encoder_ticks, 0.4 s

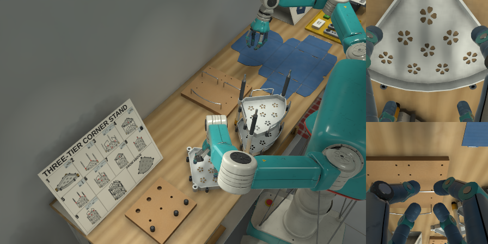R joints 74 82 -62 97 111 -81 -91, 476 -351 195, 7 30 -95, -56 80 21, 26, tips 0 -20 123, 19 0 123, 0 20 123, -19 0 123. L joints 99 61 -104 110 -80 64 95, 435 232 83, -1 0 -100, 85 52 -1, 120, tips 0 67 123, 67 0 124, 0 -66 123, -66 0 123. Torso joints 401. Camera 205 987 1268, 27 -57 -77, -91 -42 0
2893,2981,1343,3156,3313,1128,1009,26,0,-20,123,19,0,123,0,20,123,-19,0,123,3176,2744,866,3304,1132,2780,3131,120,0,67,123,67,0,124,0,-66,123,-66,0,123,401

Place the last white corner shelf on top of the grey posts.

2893,2981,1343,3157,3313,1128,1010,26,0,-20,123,19,0,123,0,20,123,-19,0,123,3136,2721,852,3288,1092,2747,3142,120,0,66,123,67,0,124,0,-67,124,-66,0,123,401
